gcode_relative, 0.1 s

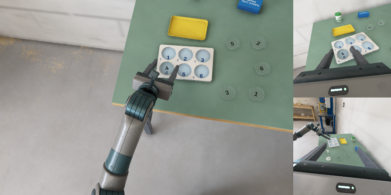R 682 -270 311, 41 84 -36, 89 -45 -2, 128. L 730 244 51, 79 -25 -56, -30 -95 0, 72. Camera 279 192 989, 33 11 -94, 7 -99 -10

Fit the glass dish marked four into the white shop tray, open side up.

T2 G91 G1 X-7.9 Y3.1 Z10.9
